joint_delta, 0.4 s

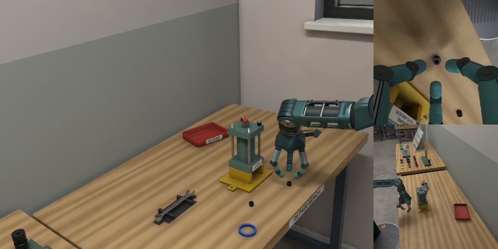R joints -32 1 80 -40 -68 -101, 386 117 51, 0 0 -100, -82 58 0, 32, tips 0 -24 152, 21 12 152, -21 12 152. Torso joints 845. Base. Camera -562 748 729, 87 -28 -41, -33 -94 -7

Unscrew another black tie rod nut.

R505502706551374310499t500500500i500500500m500500500 B500500500
